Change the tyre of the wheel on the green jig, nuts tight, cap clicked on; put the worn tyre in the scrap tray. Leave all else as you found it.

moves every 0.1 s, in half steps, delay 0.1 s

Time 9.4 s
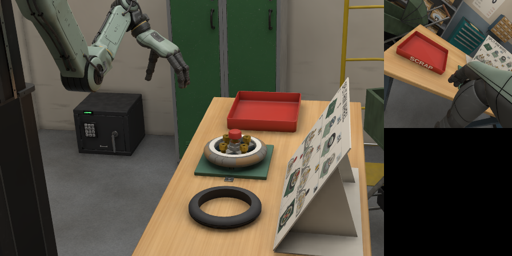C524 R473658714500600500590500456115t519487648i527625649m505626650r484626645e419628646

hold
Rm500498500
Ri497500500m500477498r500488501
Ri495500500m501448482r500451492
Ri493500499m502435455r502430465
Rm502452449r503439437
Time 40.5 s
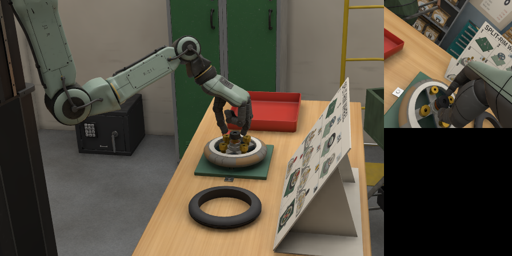C524 R522671639500600500596500472019t519530649i519584651m508552590r487549580e417632605

R502512500
R500508500
hold
hold
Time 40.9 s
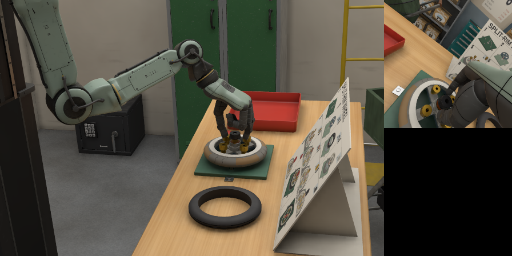C524 R523674639499600499596501473024t519526649i519587651m508552590r487549580e417632605

hold
hold
hold
R500500500500500498500t500502500i500492500
Rt501506500i501489500
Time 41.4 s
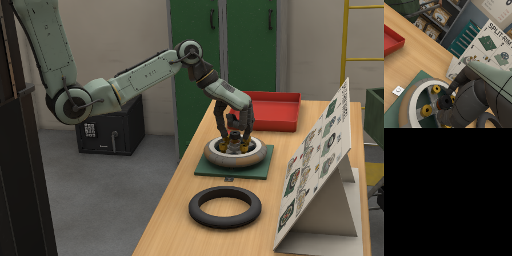C524 R523674639500600499596500473024t519526649i519587651m508552590r487549580e417632605

Ri501489500
Ri501490500
R500500500t500504500i500495499
Rt500505499i501487497m500500499
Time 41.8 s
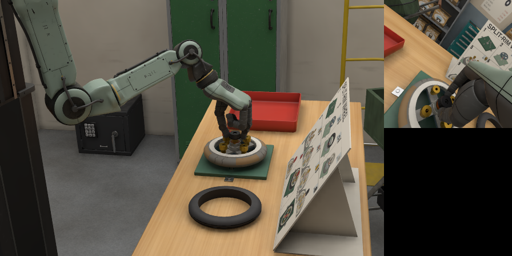C524 R523674639500600499596499473015t520531649i520578652m508552590r487549580e417632605

R498502500502496500500t501516496i503478493m500500497r500500497
R498502502502474500500t502525492i505469488m500499496r500500496
R498502502500450502500t502527491i506467487m500500496
R498502502500440502500i506468487m500500496r500500497
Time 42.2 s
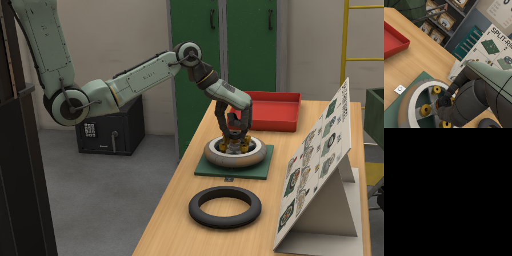C524 R523674639501600500599499486012t521532649i520575651m508552587r487549576e416633604

R498502500500440500500m500500496r500500497
R498502500500442500500t498526491m500500496r500500497
R496502499502442502500m500500496r500501497
R498502502502446502500t496525492m500500496r500501497
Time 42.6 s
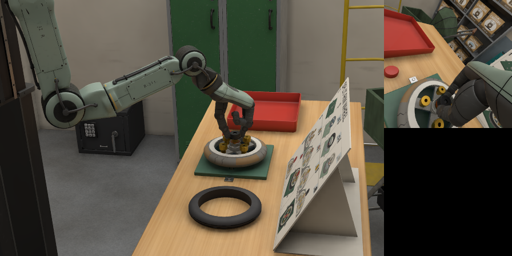C524 R523674639501600499596499529010t525534648i521574651m508552582r487549573e414633602

R498502502502464500500
Rt493524492m500500497r500501497
hold
R496502501500498502500t493524492m500501498r500501498
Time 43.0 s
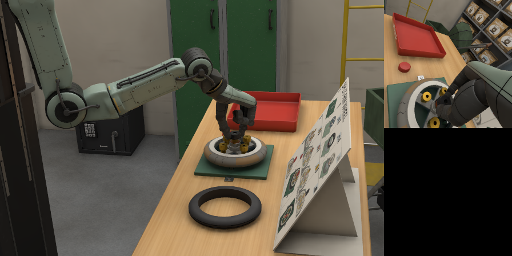C524 R524674639501600500588499548010t526534648i521574651m508553578r487550570e416633601

R496502501500494502500
R496502501500472502500t493524492m500501498r500501499
R496502501500450502500
R498502500500438502500
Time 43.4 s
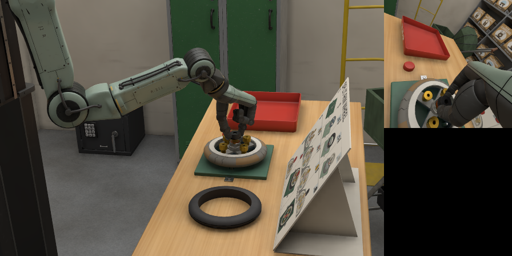C524 R523674639501600500580499559011t522534648i521574651m508554576r487551568e417632601

R499502496500432502500
R501502496500430502500
R501502496500452502500
R501502494500480502500t502525492
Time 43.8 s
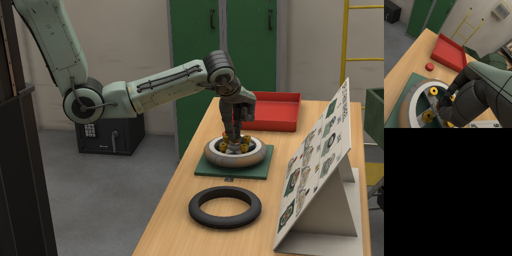C524 R523674640501600501543499590011t518533648i521574651m508554575r487551568e428631601

hold
hold
Rt501515496i503481494
Rt500503499i500497499
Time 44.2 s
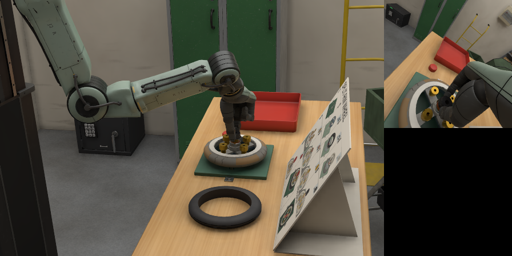C524 R523674640500600501539499592011t518534648i521574651m508554575r487551568e431630601

R501502496498500500500t500499500i500501500
hold
Rt500499500
Rt500499500i500500499
Rt500496500i500502499
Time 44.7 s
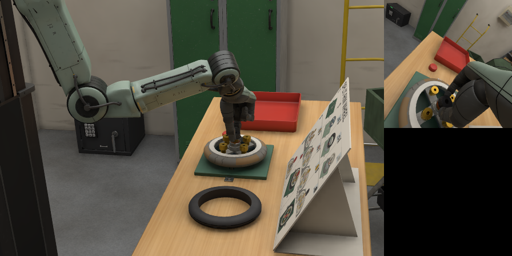C524 R523673639501600500539499592014t518532648i521577651m508554575r487551568e431630601

Rt500493500i498508498m500500502r500498505
Rt500495501i498508499m500499508r500499506
Rt501498500m500498509r500499506
R507498497t501501500i500501500m500499510r500499507
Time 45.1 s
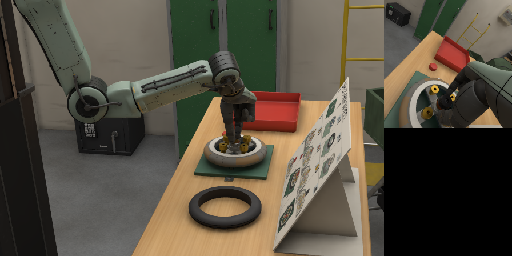C524 R523674639500600500539500592023t518526648i520585650m508553580r487550573e431630601

R518496493t501503500i500498500m500500507
R519496487m500501504r500499504
R506498479i500498500m499500502r500499502
R485500481
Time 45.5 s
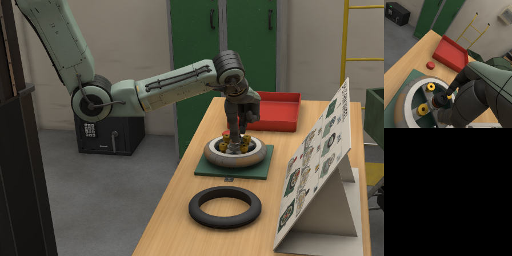C524 R526673637500600500539500592020t519529648i520584650m508552588r487549579e434629601

R461500501m500500501r500500501
R457500524
R479502545i501493499
R516500542i501493499
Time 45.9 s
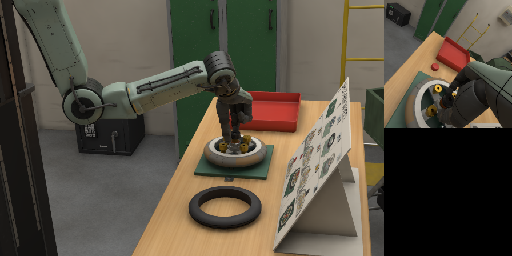C524 R520673639500600500540500592021t519529649i519585650m508552589r487548580e428631600

R546500513i500498500
R547500480
R519500457t495507499i500501500
R484500458t497508499
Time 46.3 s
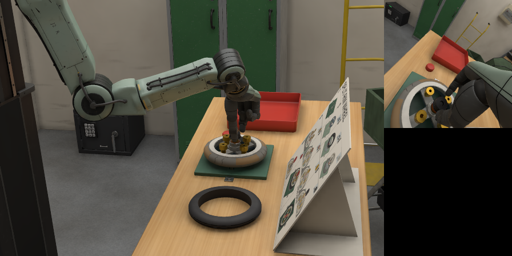C524 R527673640500600500540500592022t520526649i520582650m508552589r487548580e434629602

R456498487t499503500
R453498520t501500500
R480502543t501499500i501494500
R518502542i501493500
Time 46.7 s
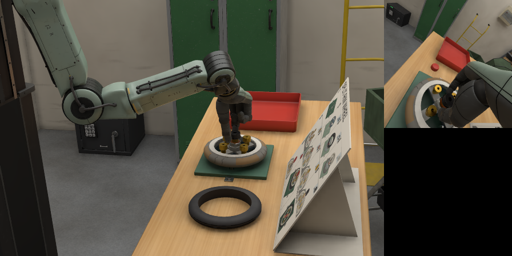C524 R519673639501600500540500592020t519530649i520586650m508552589r487548580e428631600

R546500513i500498500
R545500480t499501500
R518500457t494506499
R484500458t496507499
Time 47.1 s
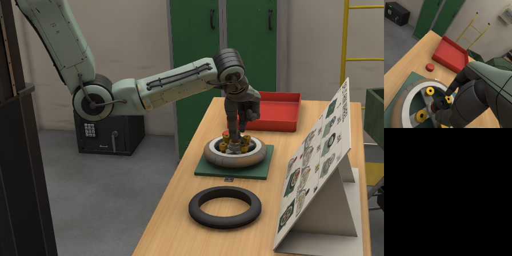C524 R527673639500600500540500592022t521527649i520582650m508552589r487548580e434629602

R456498487t499502500
R455500522
R479502545t501499500
R516500542i501493499
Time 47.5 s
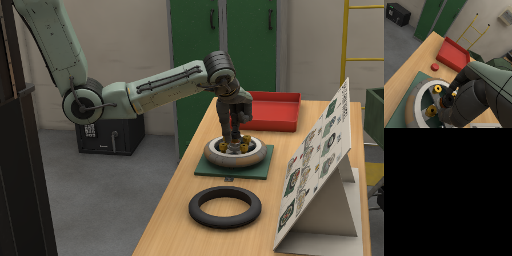C524 R520673639501600500540500592019t519530649i520585650m508552589r487548580e428631600

R546500513i500498500
R547500478i499500500
R519500457t495507499i500501500
R484500458t496508499
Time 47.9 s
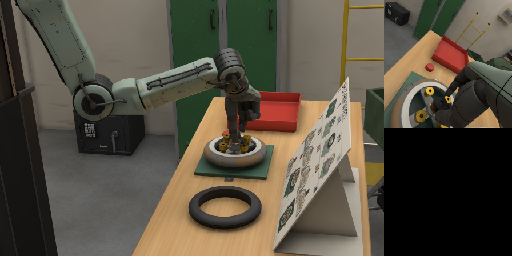C524 R527673639500600500540500592022t520526649i520582650m508552589r487548580e434629602

R456498487t499502500
R453498522
R479502545t501499500
R516502542i501493499
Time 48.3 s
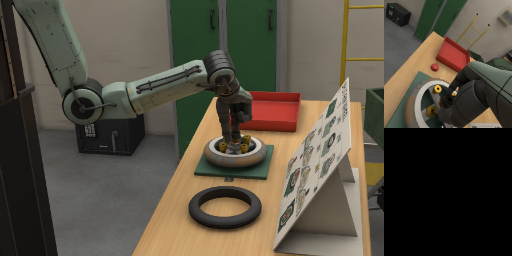C524 R519673639501600500540500592019t519530649i520585650m508552589r487548580e428631600

R546500513i500498500
R547500478
R519500457t495507499i500501500
R484500458t496508499
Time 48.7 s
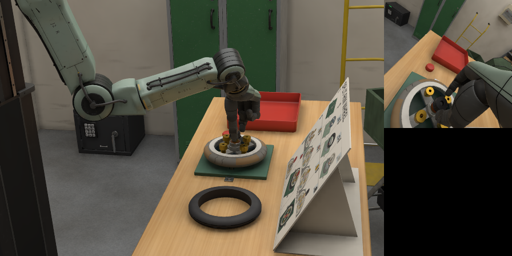C524 R527673639500600500540500592022t521527649i520582650m508552589r487548580e434629602

R456498487t499502500
R453500522
R479502545i501494500
R518500542t501499500i501493499
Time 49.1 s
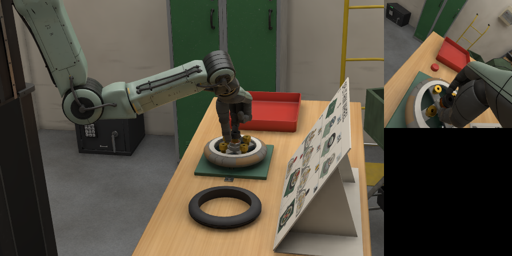C524 R519673639500600500540500592019t519530648i520585650m508552589r487548580e428631600

R546500513i500498500
R547500478
R518500457t495507499
R484502458t496508499i499500500
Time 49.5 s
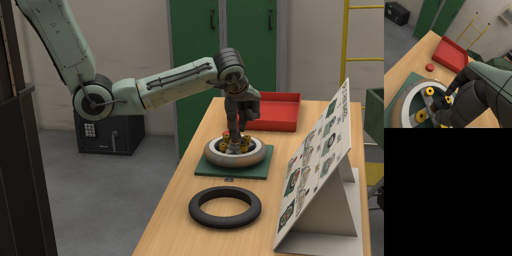C524 R527673639500600500540500592022t521527649i520582650m508552589r487548580e434629602

R456500487t499502500
R453498520
R479500545t501499500i501494499
R516500542i501493499
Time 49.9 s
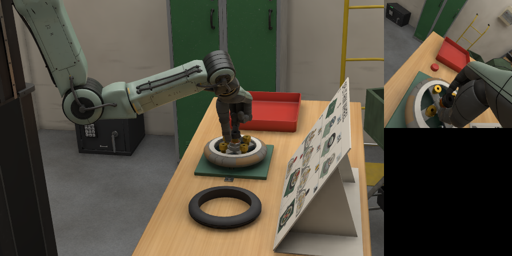C524 R519673639501600500540500592019t519530649i519585650m508552589r487548580e428631600

R546500513i500498500
R547500480i500499500
R520500457t495506499i500501500
R484502458t496507499
